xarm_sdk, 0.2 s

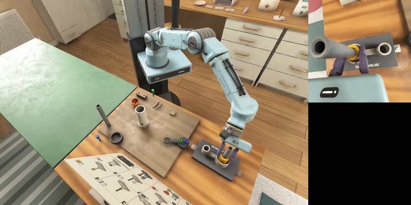R 814 5 70, 46 -63 -63, -81 -59 -1, 33. Camera 978 -270 701, -62 14 -77, 31 95 -8
arm.set_servo_cartesian([813.7, 5.1, 69.7, -179.5, -51.0, -54.3])
arm.set_gripper_position(384)

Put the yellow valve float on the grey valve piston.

arm.set_servo_cartesian([813.7, 5.1, 67.7, -179.5, -51.0, -54.3])
arm.set_gripper_position(504)
